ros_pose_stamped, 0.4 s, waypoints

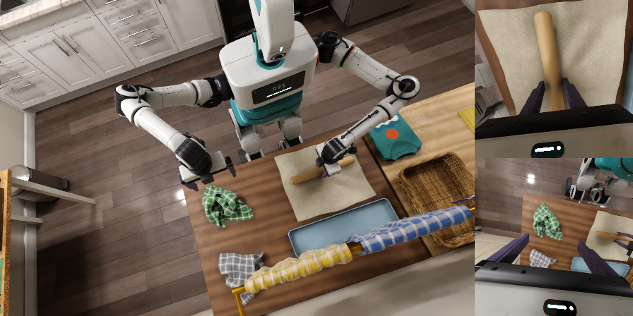R 383 -334 1151, 0 0 -100, 0 100 0, 128. L 413 104 833, 0 0 -100, 100 -3 0, 49. Base. Camera 662 -225 1976, -37 -1 -93, 33 93 -14
right_pose: {position: {x: 0.3834, y: -0.3338, z: 1.1514}, orientation: {x: 0.001, y: 1.000, z: 0.000, w: 0.000}}
right_gripper: {position: 0.1280}
left_pose: {position: {x: 0.4129, y: 0.1043, z: 0.8326}, orientation: {x: 0.716, y: 0.698, z: -0.001, w: 0.001}}
left_gripper: {position: 0.0487}
base: {forward: 0.0000, left: 0.0000, turn_left: 0.000}

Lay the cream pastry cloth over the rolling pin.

right_pose: {position: {x: 0.3837, y: -0.3346, z: 1.1514}, orientation: {x: 0.001, y: 1.000, z: 0.000, w: 0.000}}
left_pose: {position: {x: 0.4068, y: 0.1171, z: 0.8726}, orientation: {x: 0.716, y: 0.698, z: 0.003, w: 0.004}}
left_gripper: {position: 0.0437}
